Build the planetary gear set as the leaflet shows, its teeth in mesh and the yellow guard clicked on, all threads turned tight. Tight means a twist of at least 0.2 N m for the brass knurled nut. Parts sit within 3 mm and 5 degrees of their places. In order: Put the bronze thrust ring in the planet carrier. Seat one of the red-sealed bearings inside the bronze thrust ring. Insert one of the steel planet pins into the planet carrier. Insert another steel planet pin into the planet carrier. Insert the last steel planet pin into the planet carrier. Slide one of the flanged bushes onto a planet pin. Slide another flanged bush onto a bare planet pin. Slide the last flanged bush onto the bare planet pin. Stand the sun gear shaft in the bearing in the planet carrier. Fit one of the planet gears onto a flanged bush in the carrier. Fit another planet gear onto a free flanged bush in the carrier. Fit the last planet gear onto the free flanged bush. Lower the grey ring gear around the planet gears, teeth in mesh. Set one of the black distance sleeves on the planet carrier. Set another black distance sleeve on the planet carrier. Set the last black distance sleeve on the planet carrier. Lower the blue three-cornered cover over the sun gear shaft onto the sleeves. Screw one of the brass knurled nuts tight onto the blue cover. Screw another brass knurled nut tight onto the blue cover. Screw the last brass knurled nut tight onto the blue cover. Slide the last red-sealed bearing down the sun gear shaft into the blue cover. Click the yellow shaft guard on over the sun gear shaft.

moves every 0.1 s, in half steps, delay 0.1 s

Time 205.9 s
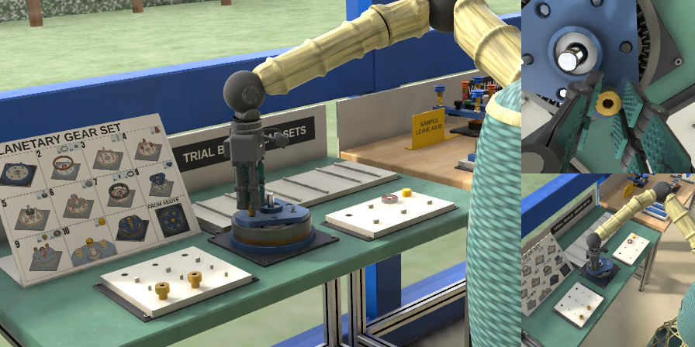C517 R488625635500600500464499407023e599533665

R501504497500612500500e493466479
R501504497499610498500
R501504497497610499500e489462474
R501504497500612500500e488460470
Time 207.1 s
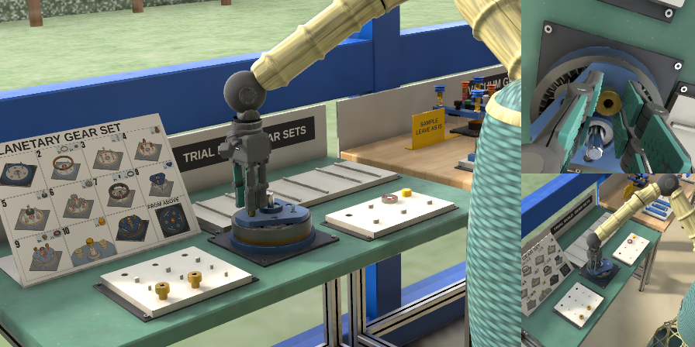C517 R488626635499600499443500582023e593508646

hold
R501500497500484500510
R501498497500464500508e509518520
R500498500500434500500
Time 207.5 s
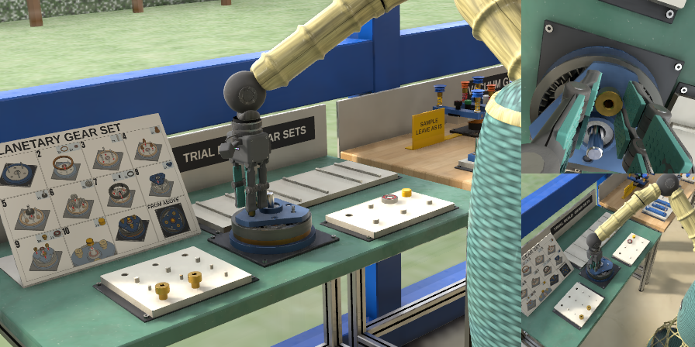C517 R488626634499600500437500578032e592508646

R499500503500406500500e514544542
R500500500500394500500e515550546
R500500500500390500500e514548542
R500500500500392500500e512544536
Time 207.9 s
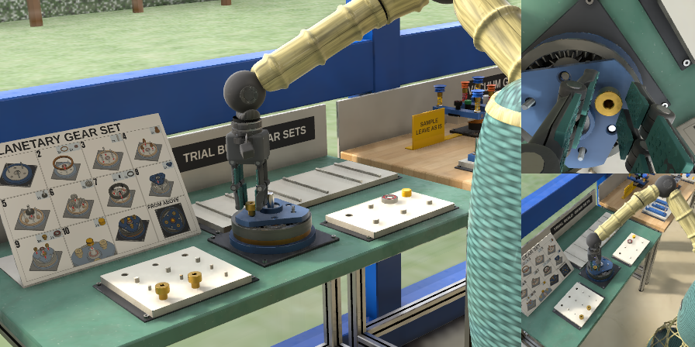C517 R488625635500600499402500519031e596516654

R499500498500392500500e509544533
R499500498500392500500e510542530
R500502500500390500500
R500502500500392500500e508538523
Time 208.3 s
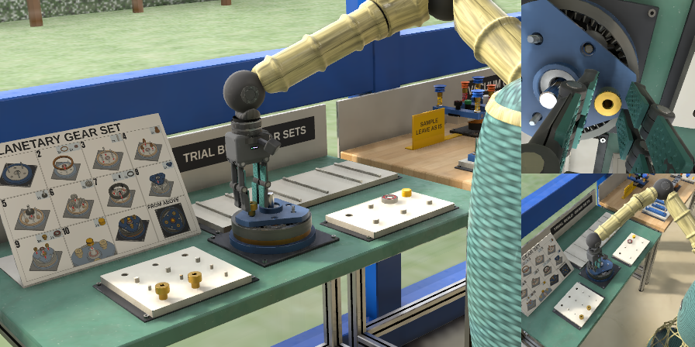C517 R488625635500600499419499441031e598526661

R499500498500394500500e508540525
R499500498500394500500
R499500498501396502500e504532518
R499500498500396500500
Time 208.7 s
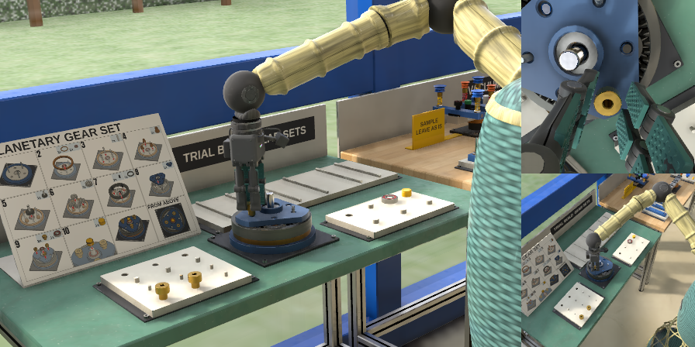C517 R488625635500600499485499401031e599533666

R500500500500396500500e506534517
R500500500500396500500
R499500498500396500500e503530514
R499500498500396500500
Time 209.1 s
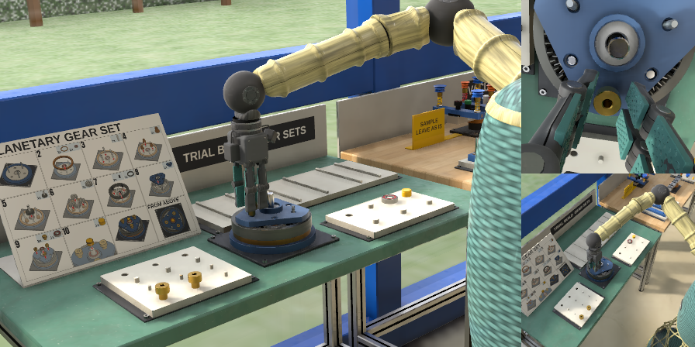C517 R488625635500600499560499420031e600540669

R500500500501396502500e504530513
R500500500500398500500
R500500500500398500500e501526510
R499500496500394500500
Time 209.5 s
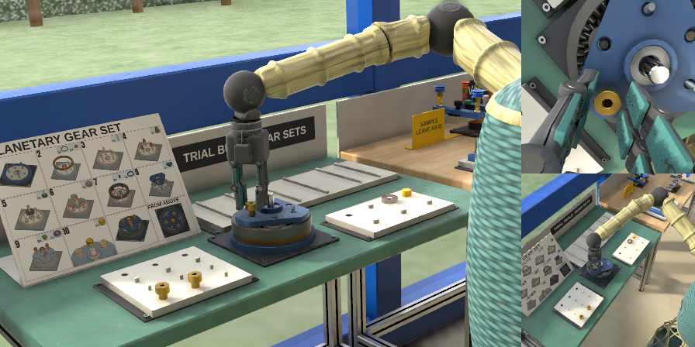C517 R488625635500600499599500484031e601546672

R499500498500396500500e501524508
R500500500500398500500
R500500500500396500500e503522508
R500500500500396500500
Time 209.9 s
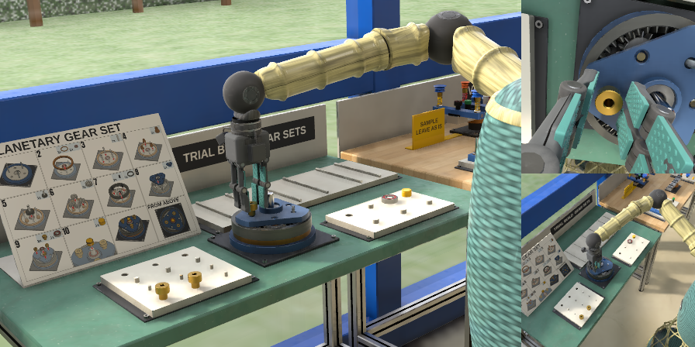C517 R488625635500600500581500559031e601551673

R499500498500398500500e503524508
R499498498500402500500
R502500499500414500500e502518506
R499500498500436500500
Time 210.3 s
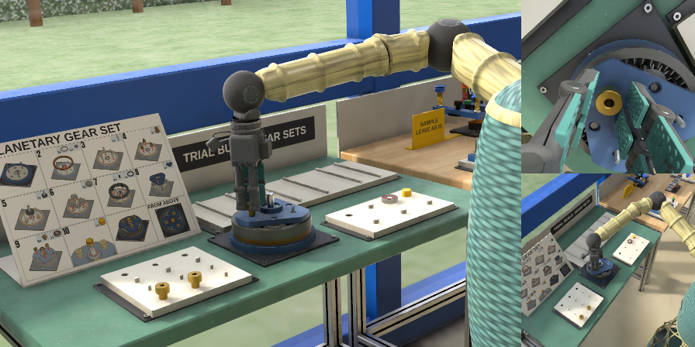C517 R488625635500600500520500598031e601555675

R499500498500466500500
hold
hold
R500500500500502500482
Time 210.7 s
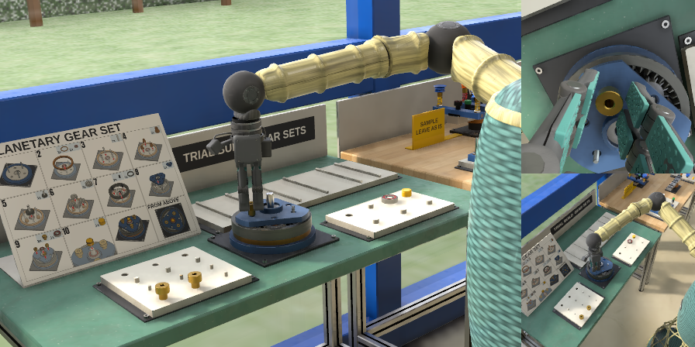C517 R488625635500600500498500600031e601557675

hold
hold
hold
R501500497500504500500
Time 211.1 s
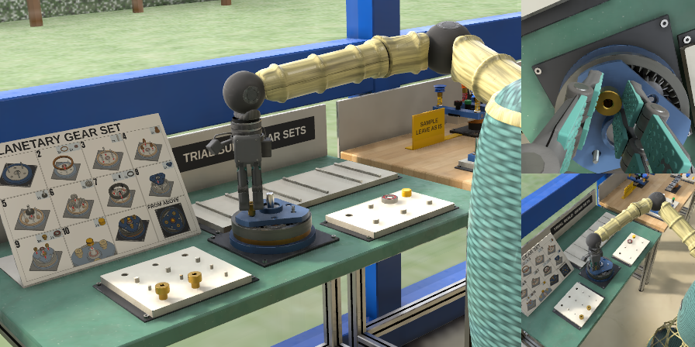C517 R488625635500600500499500600023e601557675

R501504497500518500500
R501506497500540500500e500500500
R499506498500570500500
R499506498500592500500e499488496
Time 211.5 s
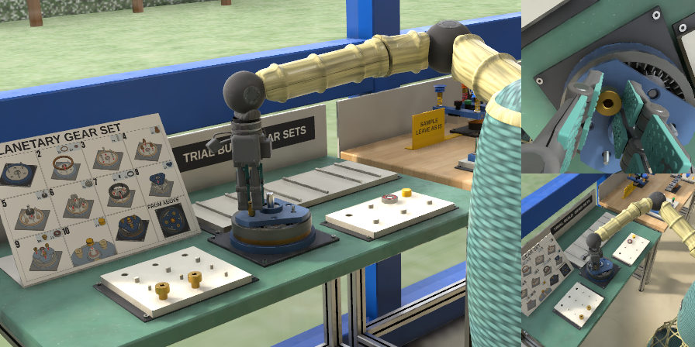C517 R488626635500600500520500598022e601556675

R499506498500602500500
R501506497498606501500e501484496
R501506497500606500500e501486496
R499506496499606498500
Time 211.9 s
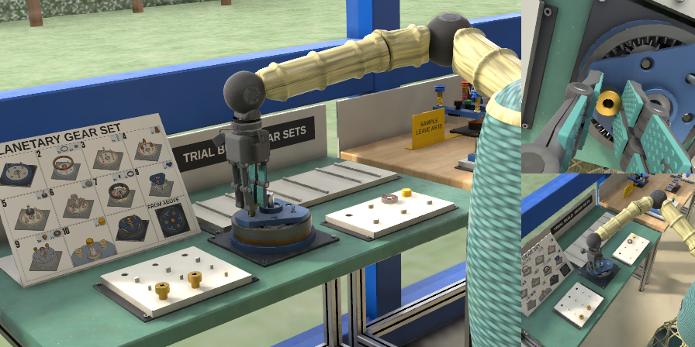C517 R488626635499600500582501558022e601552674

R501506497497604499500e500480494
R501506497500606500500e500480494
R501504497500606500500
R499504496500604500500e495480491
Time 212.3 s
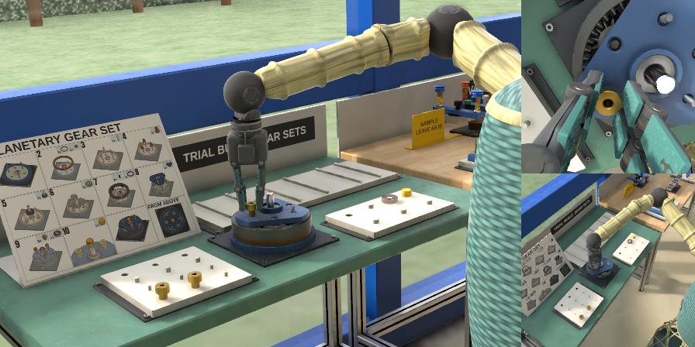C517 R488626635500600500599500484022e601548672

R501504497499606498500
R501504497498604501500e499478490
R501504497500604500500
R501504497499606498500e496476489
